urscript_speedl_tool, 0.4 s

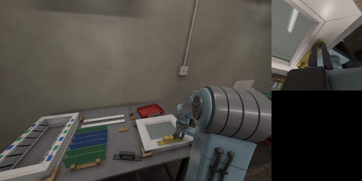R 274 493 412, 0 100 1, 86 0 -51, 12. Camera 558, 0 40 92, 100 0 0

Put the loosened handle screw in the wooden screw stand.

speedl(in_tool([0.010, 0.004, 0.000, 0.00, 0.00, 1.94]), a=5)
rq_move(212)
